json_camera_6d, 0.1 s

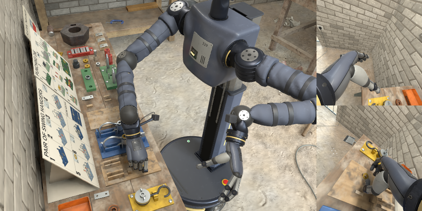R -69 242 1198, -3 72 69, 33 66 -67, 17, tips 17 24 107, 17 70 107, 6 43 74, -10 40 66, -21 39 59. L 158 230 894, -75 64 18, -49 -71 50, 96, tips 15 12 123, 21 -106 124, 4 -106 125, -13 -107 122, -28 -104 102. Base. Camera 1025, 3 -72 -69
{"right": {"position": [-0.069, 0.242, 1.198], "rotation": [0.943, -0.206, 0.263, 0.332, 0.660, -0.674], "gripper": 0.017, "thumb": [0.017, 0.024, 0.107], "index": [0.017, 0.070, 0.107], "middle": [0.006, 0.043, 0.074], "ring": [-0.010, 0.040, 0.066], "little": [-0.021, 0.039, 0.059]}, "left": {"position": [0.158, 0.230, 0.894], "rotation": [-0.448, -0.289, -0.846, -0.489, -0.713, 0.503], "gripper": 0.096, "thumb": [0.015, 0.012, 0.123], "index": [0.021, -0.106, 0.124], "middle": [0.004, -0.106, 0.125], "ring": [-0.013, -0.107, 0.122], "little": [-0.028, -0.104, 0.102]}, "base": [0.000, 0.000, 0.000]}

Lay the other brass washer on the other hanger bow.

{"right": {"position": [-0.068, 0.249, 1.204], "rotation": [0.940, -0.212, 0.268, 0.341, 0.658, -0.671], "gripper": 0.017, "thumb": [0.017, 0.025, 0.107], "index": [0.017, 0.070, 0.107], "middle": [0.006, 0.044, 0.074], "ring": [-0.010, 0.040, 0.066], "little": [-0.021, 0.039, 0.060]}, "left": {"position": [0.158, 0.230, 0.894], "rotation": [-0.448, -0.289, -0.846, -0.489, -0.713, 0.503], "gripper": 0.096, "thumb": [0.015, 0.012, 0.123], "index": [0.021, -0.106, 0.124], "middle": [0.004, -0.106, 0.125], "ring": [-0.013, -0.107, 0.122], "little": [-0.028, -0.104, 0.102]}, "base": [0.000, 0.000, 0.000]}
